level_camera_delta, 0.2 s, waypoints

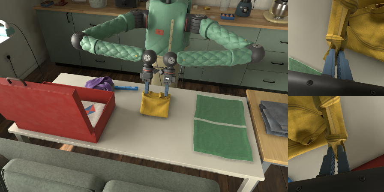R 21 807 1028, -7 93 -36, -19 -36 -91, 7. L 139 807 1004, -8 93 -36, 19 37 91, 7. Base. Camera 1739, 0 64 77, 100 -1 0

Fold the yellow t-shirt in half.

R509522543497500501501 L509523542497500500498 B500500500
